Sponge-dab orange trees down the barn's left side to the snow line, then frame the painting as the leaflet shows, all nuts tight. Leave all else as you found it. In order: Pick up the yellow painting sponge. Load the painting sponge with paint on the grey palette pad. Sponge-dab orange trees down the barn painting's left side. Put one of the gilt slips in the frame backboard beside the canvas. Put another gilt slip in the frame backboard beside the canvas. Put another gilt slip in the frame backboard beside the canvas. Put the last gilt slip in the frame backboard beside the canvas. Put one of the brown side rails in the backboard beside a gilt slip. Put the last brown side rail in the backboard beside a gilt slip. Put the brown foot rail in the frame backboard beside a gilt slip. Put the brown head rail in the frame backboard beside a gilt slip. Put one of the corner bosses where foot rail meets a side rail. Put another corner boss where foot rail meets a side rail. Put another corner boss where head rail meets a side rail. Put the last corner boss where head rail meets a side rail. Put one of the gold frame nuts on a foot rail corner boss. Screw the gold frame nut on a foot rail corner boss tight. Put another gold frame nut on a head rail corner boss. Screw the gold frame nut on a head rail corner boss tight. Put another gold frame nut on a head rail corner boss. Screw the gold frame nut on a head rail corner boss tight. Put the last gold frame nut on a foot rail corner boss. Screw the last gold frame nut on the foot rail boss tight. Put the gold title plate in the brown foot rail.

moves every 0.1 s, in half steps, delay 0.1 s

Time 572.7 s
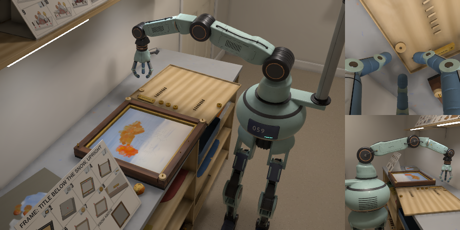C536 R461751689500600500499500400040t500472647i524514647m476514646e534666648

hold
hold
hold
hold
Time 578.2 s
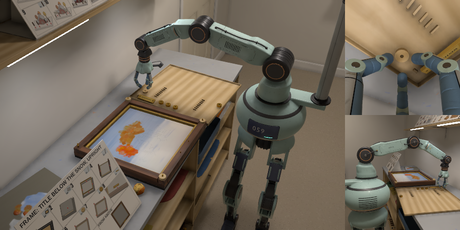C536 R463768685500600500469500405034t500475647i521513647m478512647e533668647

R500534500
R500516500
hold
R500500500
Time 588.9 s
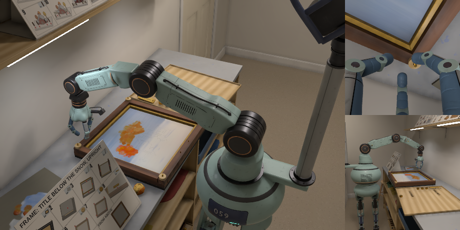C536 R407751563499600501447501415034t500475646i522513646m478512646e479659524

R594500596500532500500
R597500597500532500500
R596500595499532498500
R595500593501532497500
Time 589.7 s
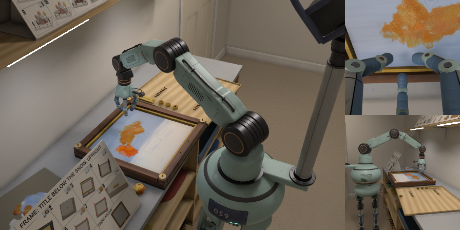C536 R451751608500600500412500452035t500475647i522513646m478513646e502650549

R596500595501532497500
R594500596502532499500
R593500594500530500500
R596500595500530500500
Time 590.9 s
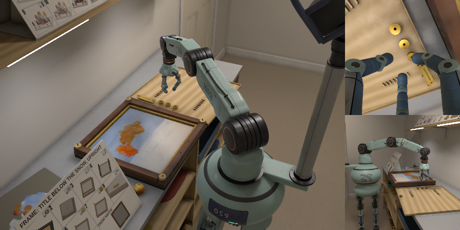C536 R495751652501600500400501502035t500475647i522513646m478513646e525670572

hold
R499520498t500502500i498499500m502499500
R498542497t500505498i494496498m506497498
R498566497498498501500t500502500i498499500m502499500
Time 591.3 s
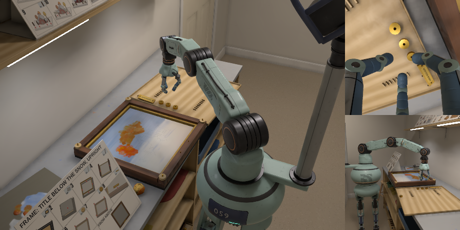C536 R495754651501600500400501501033t500476647i521512646m479512646e524672572

R498578497t500499501m500500501
R498570497t500498501i502501501
R499554498
R500538500
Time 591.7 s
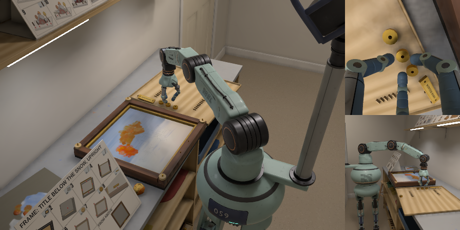C536 R495767651501600499400501500030t500476647i520512646m480512647e524679574

R500524500
R500514500
hold
hold
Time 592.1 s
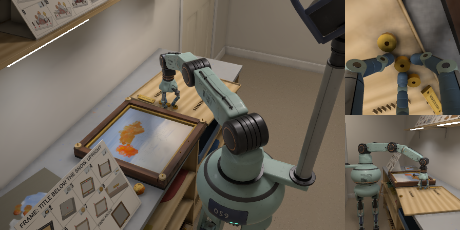C536 R495773651500600499400500500031t500476647i520512646m480512647e524683574

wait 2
Rt500505500i496498500m505497500
hold
Rt500505500i496498500m505497500
Rt500501499i499499499m502499499
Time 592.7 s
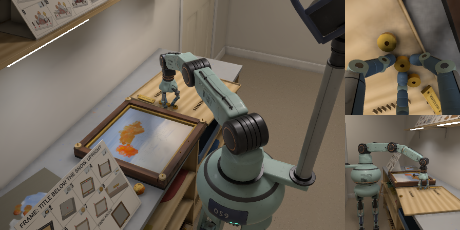C536 R495773651500600500400500500025t500480647i518511647m483510647e524683574

Rt500504498i495497498m505497497
Rt500507497i491495496m509495495
Rt500509497i489494495m511494495
Rm510494495
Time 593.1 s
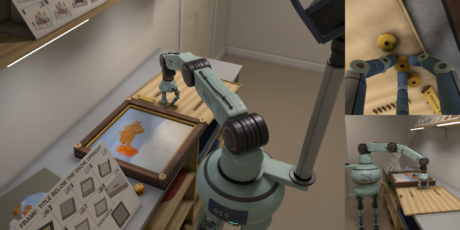C536 R495774651500600500400500500021t500481646i517510646m485509646e524683574

hold
Rt500508496
hold
hold
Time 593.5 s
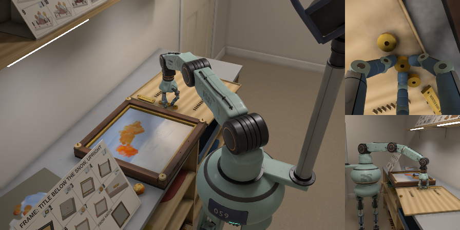C536 R495774651500600500400500500021t500481646i517510646m485509646e524683574

R500474500
R502444499500498500500
R508416491500494500500
R516398479500484500500
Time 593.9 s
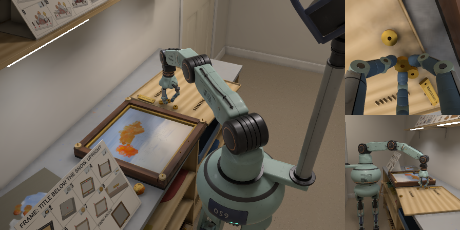C536 R495763650500600500400500498021t500481646i517510646m485509646e524673573

R538420453500464500500
R560454429500448500500
R576476411499436498500
R581490403499430498500
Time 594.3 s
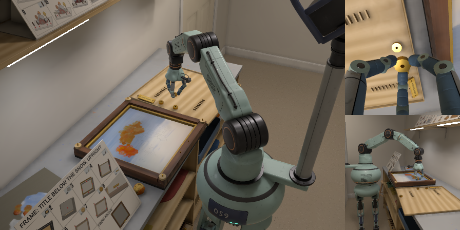C536 R505751639500600501405500469021t500481646i517510646m485509646e528651566

R581498400497426499500
R584498401497426499500
R582498402499428498500
R578498407499432498500
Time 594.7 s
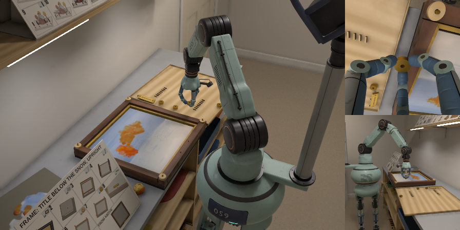C536 R523750617499600500436500423021t500481646i517510646m485509646e536631555

R566500423498442497500
R547500445499458498500
R524500470497476499500
hold
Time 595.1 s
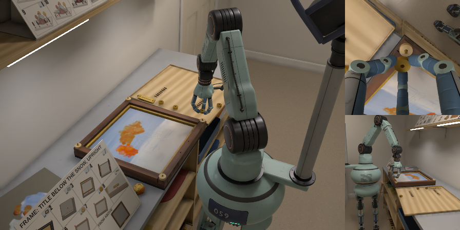C536 R536750601500600500469500405021t500481646i517510646m485509646e543621546

hold
hold
R499516498501500497500
R499530498500500496500
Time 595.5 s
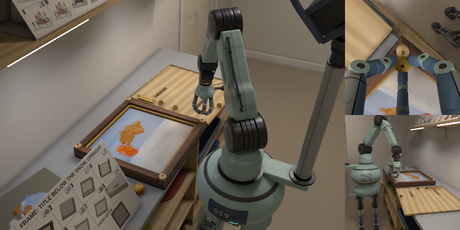C536 R536750601500600499471499404021t500481646i517510646m485509646e543620546

R497530499
R498524501
R500514500t500507497i490493495m509493495
hold
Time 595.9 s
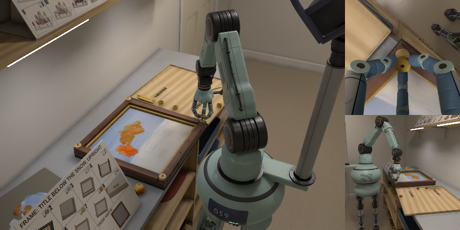C536 R536756601502600499471499404021t500481646i517510646m485509646e542624550

hold
hold
R500500500502500499500
R500502500
R497506499
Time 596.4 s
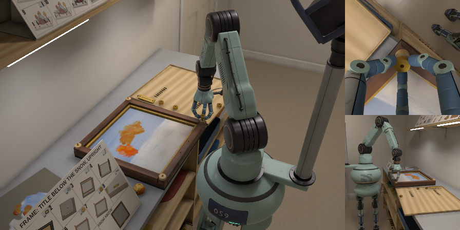C536 R536756601502600499471500404021t500481646i516509646m485509646e541624550

R499510498
R500510500
R500510500
R500506500
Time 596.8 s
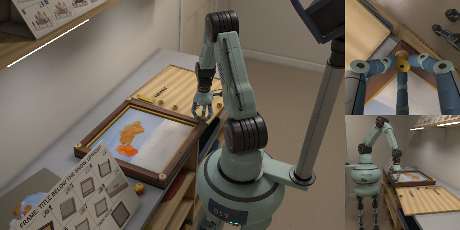C536 R536758601503600500471500404021t500481646i516509646m485509646e541625551

R500500500
hold
hold
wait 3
R501502502500548500500
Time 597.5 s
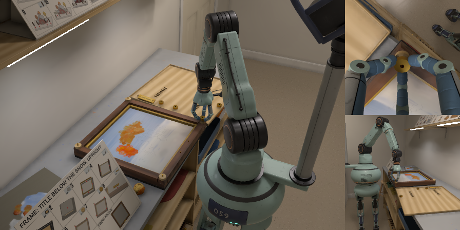C536 R536758600503600500471500404021t500481646i516509646m485509646e541625551

R499504503502596499500t500509496i489493494
R499504503502612499500m509493495
R501504502503610501500
R501504502503610501500
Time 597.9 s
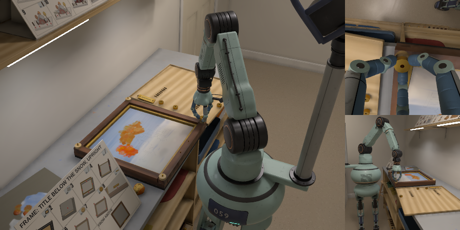C536 R536759601503600499418502443020t500481646i517509646m485509646e541625551

R501504502502612499500m508492495
R501504502502612499500
R501504502502610499500
R501504502503612501500
